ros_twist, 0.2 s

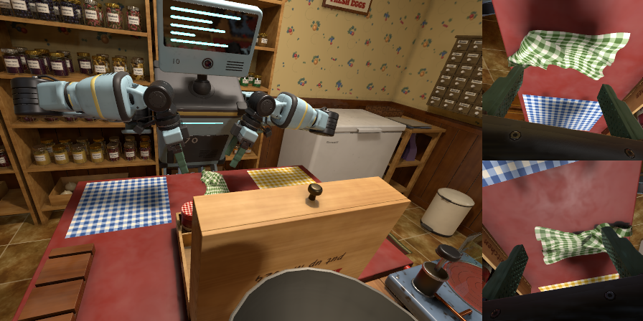R 411 -106 121, 0 27 -96, -100 0 0, 85. L 386 61 113, 0 -41 -91, 99 -10 4, 85. Base. Camera 1062 -180 468, -83 34 -45, 33 94 11

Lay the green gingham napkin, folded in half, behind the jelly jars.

right_twist: {linear: {x: 0.000, y: 0.036, z: -0.023}, angular: {x: 0.00, y: 0.00, z: 0.00}}
right_gripper: {position: 0.085}
left_twist: {linear: {x: 0.035, y: 0.020, z: 0.001}, angular: {x: -0.11, y: 0.16, z: 0.38}}
left_gripper: {position: 0.085}
cmd_vel: {linear: {x: 0.000, y: 0.000}, angular: {z: 0.00}}
